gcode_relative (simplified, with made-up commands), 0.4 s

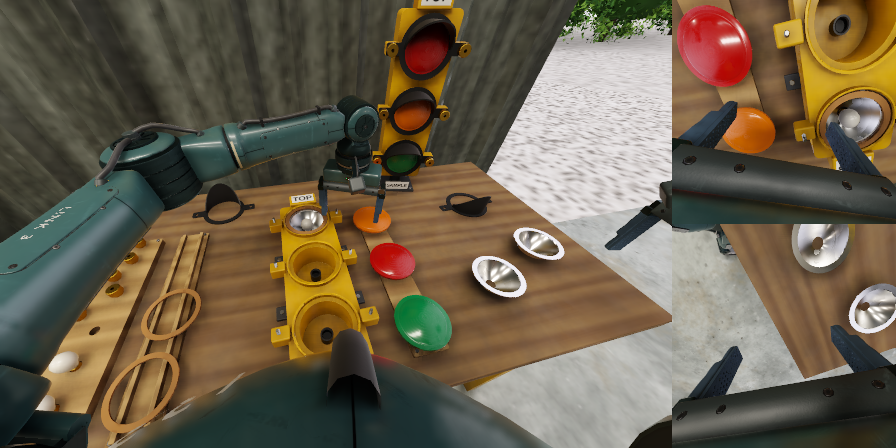R 321 -448 1025, 0 0 -100, 100 5 0, 110. L 508 -7 961, 0 0 -100, 16 99 0, 110. Base. Head 3 44. Camera 111 4 1306, 72 4 -69, 5 -100 0

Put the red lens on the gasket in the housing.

T2 G91 G1 X-45.6 Y-72.9 Z-25.0
